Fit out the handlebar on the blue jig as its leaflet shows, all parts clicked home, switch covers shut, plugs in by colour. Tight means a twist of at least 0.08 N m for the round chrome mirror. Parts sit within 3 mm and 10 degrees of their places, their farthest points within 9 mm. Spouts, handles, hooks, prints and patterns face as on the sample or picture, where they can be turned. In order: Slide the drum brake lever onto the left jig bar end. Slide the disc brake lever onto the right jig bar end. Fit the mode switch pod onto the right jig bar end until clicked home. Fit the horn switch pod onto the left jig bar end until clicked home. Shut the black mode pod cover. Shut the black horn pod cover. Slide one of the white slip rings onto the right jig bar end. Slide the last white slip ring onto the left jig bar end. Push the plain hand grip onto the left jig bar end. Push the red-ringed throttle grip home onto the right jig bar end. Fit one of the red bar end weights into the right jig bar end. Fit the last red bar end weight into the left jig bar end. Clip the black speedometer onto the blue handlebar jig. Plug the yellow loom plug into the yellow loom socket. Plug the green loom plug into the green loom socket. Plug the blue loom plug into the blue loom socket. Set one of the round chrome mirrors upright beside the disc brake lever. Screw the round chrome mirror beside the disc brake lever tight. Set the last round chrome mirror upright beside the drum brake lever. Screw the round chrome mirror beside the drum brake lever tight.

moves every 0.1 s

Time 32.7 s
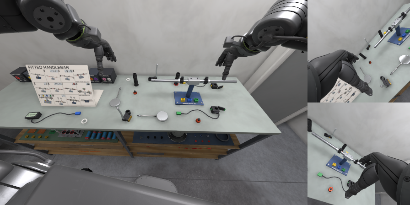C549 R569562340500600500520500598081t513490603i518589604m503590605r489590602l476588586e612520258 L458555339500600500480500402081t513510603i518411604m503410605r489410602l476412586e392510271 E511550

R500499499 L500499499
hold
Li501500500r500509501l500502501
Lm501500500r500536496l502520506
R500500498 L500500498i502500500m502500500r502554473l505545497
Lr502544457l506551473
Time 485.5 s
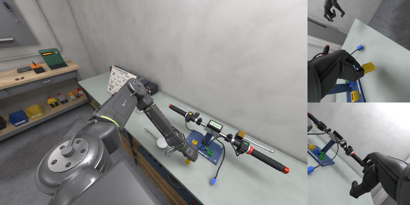C539 R596637253531577556538436567032t512509591i513569591m505536562r492534555l482532550e596584149 L552658313524593527423501563000t513468603i514452604m505463555r492464548l482466544e477567345 E543540

L516498529515501488500
L519498532517501487500t500496499i500504499
L519498533517501486500t500495498i500505498m500499499
L520498534517501486500t500493498i501507498r499500499l500500499
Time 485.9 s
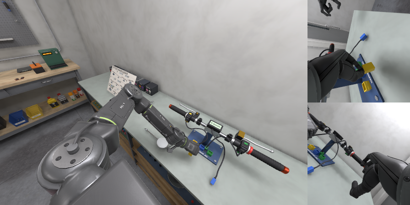C539 R596637253531577556538436567032t512509591i513569591m505536562r492534555l482532550e596584149 L560657324537583542424501565000t513467603i514452604m505463554r492464548l482466544e473573345 E543540

L520498534518501486500t500492497i501508497m500499499e491525495
L520498534518501486500t501490497i502509497m500500499l500499499
L520498532517501486500t501489496i502510496
L517499529515501488500
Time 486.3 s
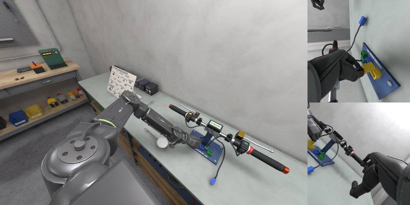C539 R596637253531577556538436567032t512509591i513569591m505536562r492534555l482532550e596584149 L567656335550566556425501566000t514467603i514452604m505462553r491464548l482465543e470582343 E543540

L513499524513501490500i501511496
L508499515
L504499507505500496500t501490496i502510496
L501499502502500498500t500494498i501506498r500499499
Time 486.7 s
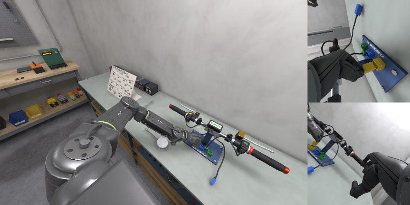C539 R596637253531577556538436567032t512509591i513569591m505536562r492534555l482532550e596584149 L571656341555557561425500566000t513467603i514452604m506463553r491464547l482465543e468588341 E543540

Lt500497499i500503499
Li500503499m500500501r500500501l500501501
hold
L499499500500499500500r500501501
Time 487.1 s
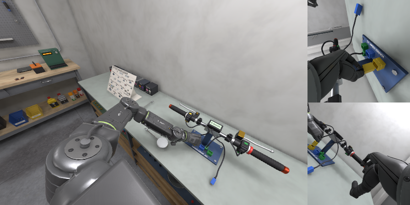C539 R596637253531577556538436567032t512509591i513569591m505536562r492534555l482532550e596584149 L571656341555556562425500567000t513467603i514452604m506463554r491464548l482465544e468589341 E543540

L500500499499494501500t499503501i499497501m500501503r500501503l501501502
L501500499498490501500t499499501i500501501m500501509r500502507l501502506
L501501498497488502500
L500502499498489502500t500497500i500504500
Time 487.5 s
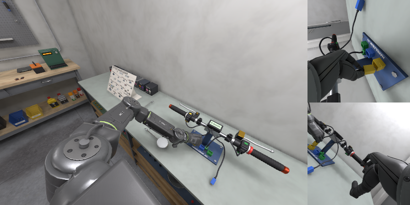C539 R596637253531577556538436567032t512509591i513569591m505536562r492534555l482532550e596584149 L571656341547559566419500558000t512468605i513451606m506464562r491466555l482468549e470588341 E543540

L499504499t501501500i501505500
L499505499t500501500i501506500
L499506499i501507499
L499505500500499500500i501507498
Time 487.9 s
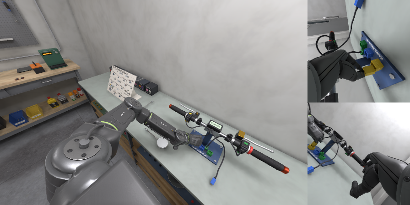C539 R596637253531577556538436567032t512509591i513569591m505536562r492534555l482532550e596584149 L571658341544559567416500555000t511471605i514455606m506464563r491466555l482468550e472589340 E543540

L499504500t502497499
Lt503491498i502508497m500500499
Lt504486496i503514495m500500497r500500498l500499498
L499500500t504482494i503518493l501500498
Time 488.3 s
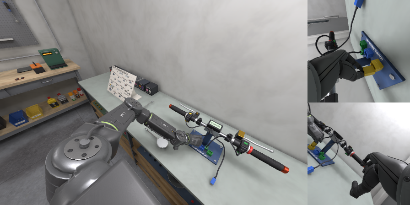C539 R596637253531577556538436567032t512509591i513569591m505536562r492534555l482532550e596584150 L571658341544559568416500554000t511470605i517455606m506463561r491466554l482467549e473589341 E543540

Lm500500497r500500498l501500498
Li500518492m500500497r500500498l501500498
Lr500500498
Lm500500497r500500498l500500498
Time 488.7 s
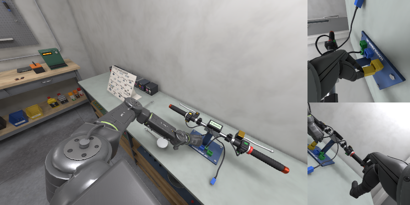C539 R596637253531577556538436567032t512509591i513569591m505536562r492534555l482532550e596584149 L571658341544559568416500554000t510470605i515456606m506463557r491466552l483467546e472589340 E543540

Lr500500498l500500498
Lm500500497r500500498
Lr500499498l500499498
Lm500500498r500499498
L499502501m500499498r500499498
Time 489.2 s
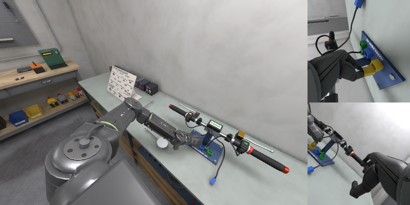C539 R596637253531577556538436567032t512509591i513569591m505536562r492534555l482532550e596584150 L571658341543559568416500554000t510470605i515456606m506463554r492466549l482466544e472589340 E543540

L499505501l500499499
L498508500r500499499
L498510500
L499511500r500499499
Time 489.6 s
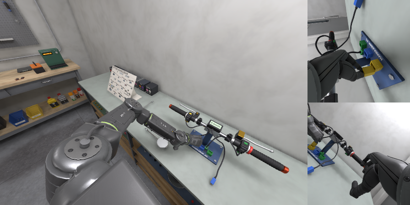C539 R596637253532577556538436567032t512509591i513569591m505536562r492534555l482532550e596584150 L571658341544559568416500554000t509470605i514456606m506462553r492465548l482465543e473590340 E543540

Lt505482494l500499500
hold
hold
Lt506482494
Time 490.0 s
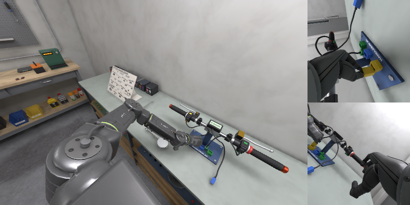C539 R597637254532577556538436567032t512509591i513569591m505536562r492534555l482532550e597584151 L572658341544558568416500554000t508470605i514456606m506462553r492464547l481465543e473591341 E543540

L499511503
L499513503
L499514503
L499516503
L500516504
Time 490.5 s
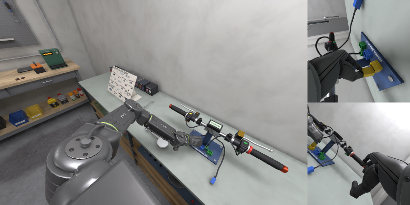C539 R597637254532577556538436567032t512509591i513569591m505536562r492534555l482532550e597584151 L572659341544558568416500554000t507469604i514456606m506462553r492464547l481465543e473591341 E543540

hold
hold
hold
L500510508
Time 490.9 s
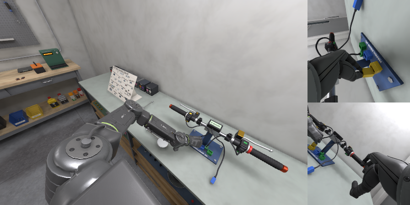C539 R597637254532577556538436566032t512509591i513569591m505536562r492534555l482532550e597584152 L572659341545558568416500554000t506469604i514456606m506462553r492464547l481465543e474592341 E543540

L500506508
L500501508
L499498507
L498498505
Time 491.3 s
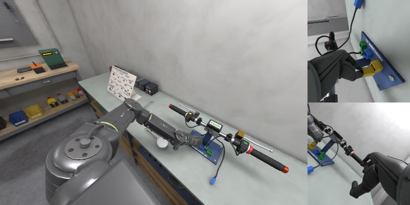C539 R596637253531577556538436567032t512509591i513569591m505536562r492534555l482532550e596584150 L571658341544559568416500554000t507468604i514456606m506462553r492464547l481465543e472590340 E543540

hold
hold
hold
hold
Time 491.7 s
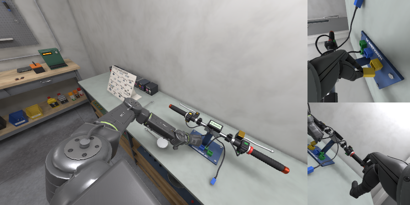C539 R596636253531577556538436567032t512509591i513569591m505536562r492534555l482532550e596584149 L571658341544559568416500554000t507468604i515456606m506462553r492464547l481465543e472590340 E543540

Lt506489497i501513495
L499500500t506492498i501509497
Lm500500501r500500501l501501501
Lm500500502
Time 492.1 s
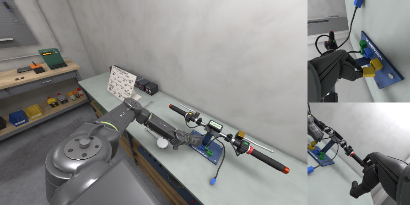C539 R596637253531577556538436567032t512509591i513569591m505536562r492534555l482532550e596584149 L571658341543559568416500554000t507468604i515456606m506462553r492464548l482465543e472589340 E543540

hold
Lt506491497i501511496
L499500499t506491498i501510497
L499500495t506492498i501509497
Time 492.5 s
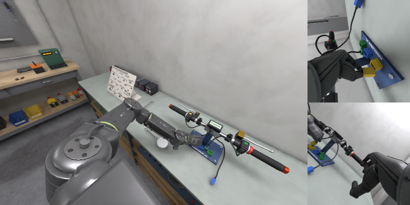C539 R596637253531577556538436567032t512509591i513569591m505536562r492534555l482532550e596584149 L571658341543559568416500554000t507468604i515457606m506462554r492464548l482466544e472590340 E543540

L499501493t506491498i501510497
L499505494i501509497
L499507496t506490497i501510496
L499509498t506488497i501512496m500500499
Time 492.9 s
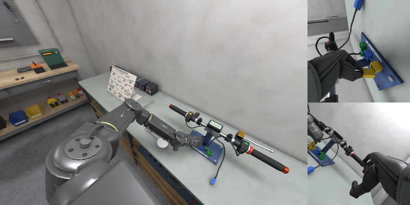C539 R596637253532577556538436567032t512509591i513569591m505536562r492534555l482532550e596584150 L571658339543559568416500554000t506468604i515457605m506462554r492464548l482466544e472590340 E543540

L499510500t507487496i501513495r500500499l500500499
Lt508486496i503514494
Lt509483495i503516493m500500499l500499499
hold
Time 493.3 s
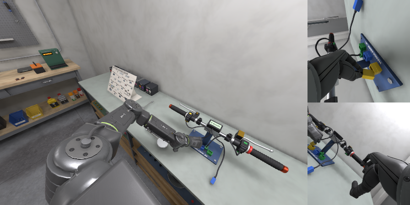C539 R597637254532577556538436567032t512509591i513569591m505536562r492534555l482532550e596584151 L571659339544559568416500554000t504467604i514458605m506462553r492464547l482465543e473592340 E543540

L500507504
hold
Lt510484495
hold
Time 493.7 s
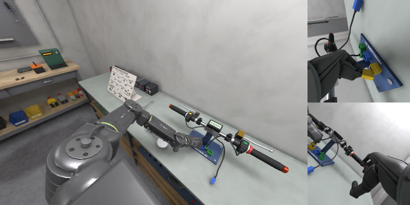C539 R596637254531577556538436567032t512509591i513569591m505536562r492534555l482532550e596584151 L571659339544559568416500554000t503465603i514458605m506462553r492464547l482465543e473592340 E543540

hold
L498509505t510487496i503515493
L498511505t510493499i502509497m500500501l500501501
L498514505t510494499i502510496m500500502r500500502l500501502
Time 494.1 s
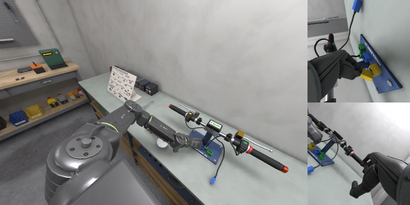C539 R596637254531577556538436567032t512509591i513569591m505536562r492534555l482532550e596584151 L571660339544559568416500555000t503461602i515457606m506462553r492464547l482465543e472592340 E543540

L498515506
L497515507m500501503r500501502l501501502
L496514509
L496512510
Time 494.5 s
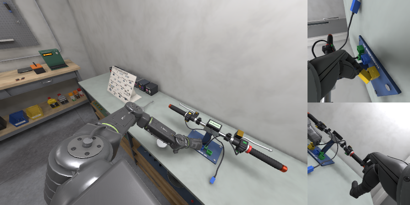C539 R596637254531577556538436567032t512509591i513569591m505536562r492534555l482532550e596584152 L571662338545559567417500555000t504456600i515455606m506463555r492465550l482466545e472594340 E543540

hold
hold
hold
hold
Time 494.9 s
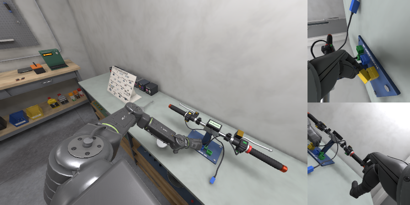C539 R596637254531577556538436567032t512509591i513569591m505536562r492534555l482532550e595585151 L571663338545559567417500555000t505454599i515454606m506462555r492465550l482466545e472595339 E543540

hold
L494502510
L494498510
L494494510
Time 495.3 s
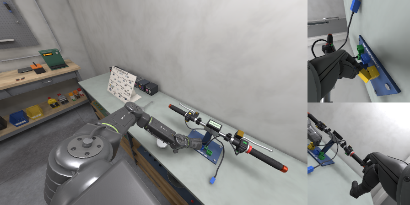C539 R596637254531577556538436567032t512509591i513569591m505536562r492534555l482532550e595585151 L571662338544559567416500555000t505454599i515453606m506462555r492465550l482466545e472594339 E543540

L495492509m500501502r500500501l500500501e500488506
L495490508
L496490505
L497492503
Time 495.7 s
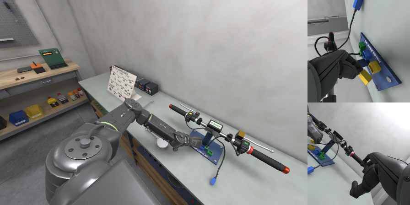C539 R596636253531577556538436567032t512509591i513569591m505536562r492534555l482532550e596584149 L570659339544560567416500554000t506457600i515457606m506463556r492465551l482466546e472590340 E543540

hold
Lm500500499r500500499l500499499
Lt507500501i500507497
Lr500499498
